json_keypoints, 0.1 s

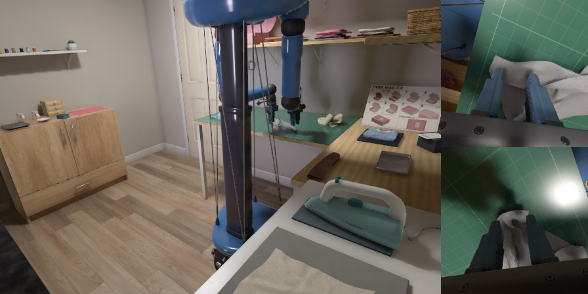R 405 -101 870, 4 -2 -100, -94 35 -5, 32. L 364 56 872, 5 -1 -100, 97 22 5, 32. Base. Camera -1204 -838 1380, 70 62 -36, 64 -76 -6
{"right": {"points": [399.6, -98.4, 990.2, 429.2, -109.9, 871.6, 380.4, -91.8, 869.1]}, "left": {"points": [357.6, 56.7, 992.3, 388.7, 61.3, 873.6, 338.4, 50.1, 871.2]}, "base": [0.0, 0.0, 0.000]}

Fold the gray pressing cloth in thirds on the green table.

{"right": {"points": [402.1, -96.1, 981.0, 429.5, -109.3, 862.0, 382.6, -86.5, 860.1]}, "left": {"points": [345.0, 48.4, 982.1, 375.4, 49.5, 863.2, 324.0, 45.9, 861.2]}, "base": [0.0, -0.1, 0.000]}
